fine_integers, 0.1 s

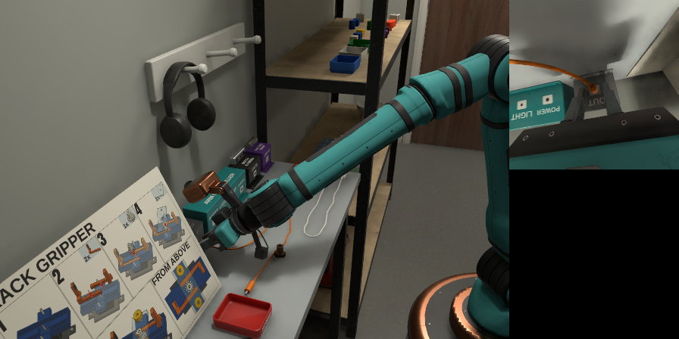R 724 466 41, 76 11 -64, -15 99 0, 30. Camera 157 1160 682, 46 -76 -45, -86 -50 -3
72382,46611,4085,-1705,22536,776,3034

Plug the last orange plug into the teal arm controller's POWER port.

71639,46623,5104,-2021,22651,884,3034
